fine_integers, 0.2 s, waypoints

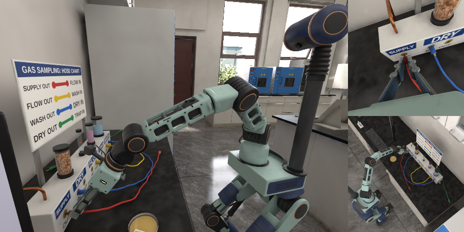R 783 154 61, 62 -9 -78, -15 -99 0, 14. Base. Camera 619 618 456, -26 -93 -25, -96 26 2
78290,15390,6076,29134,-2140,10237,1443,0,0,0

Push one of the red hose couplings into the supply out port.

78813,15264,6176,29023,-2101,10368,15,-2,0,-2
